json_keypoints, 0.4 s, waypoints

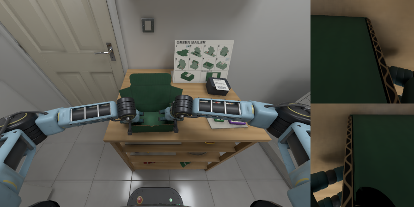R 480 -77 12, 41 12 -90, -7 99 10, 20, tips 19 -19 108, 19 17 107, -19 11 106, -19 -18 108. L 470 128 5, 40 10 -91, -9 99 7, 4, tips 19 9 108, 19 -12 106, -19 -13 108, -19 8 107. Base. Head 0 47. Camera 130 1 503, 68 0 -73, 0 -100 0
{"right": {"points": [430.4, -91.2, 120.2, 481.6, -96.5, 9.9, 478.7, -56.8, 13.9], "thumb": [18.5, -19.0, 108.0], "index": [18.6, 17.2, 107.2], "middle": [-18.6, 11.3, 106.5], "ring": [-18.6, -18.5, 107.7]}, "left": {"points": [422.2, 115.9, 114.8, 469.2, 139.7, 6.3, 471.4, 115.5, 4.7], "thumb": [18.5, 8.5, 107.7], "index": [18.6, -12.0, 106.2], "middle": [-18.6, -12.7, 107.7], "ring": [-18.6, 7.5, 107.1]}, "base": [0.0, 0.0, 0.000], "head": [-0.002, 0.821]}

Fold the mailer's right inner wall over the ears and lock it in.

{"right": {"points": [430.5, -92.9, 107.6, 482.2, -97.8, -2.3, 479.3, -59.1, 1.5], "thumb": [18.5, -17.7, 107.5], "index": [18.6, 17.6, 106.9], "middle": [-18.6, 9.1, 106.5], "ring": [-18.6, -17.4, 106.6]}, "left": {"points": [421.5, 116.2, 109.5, 470.4, 138.5, 1.7, 472.2, 118.6, 0.3], "thumb": [18.5, 3.2, 103.9], "index": [18.6, -7.7, 103.9], "middle": [-18.6, -4.1, 102.3], "ring": [-18.6, -1.4, 98.3]}, "head": [0.001, 0.820]}
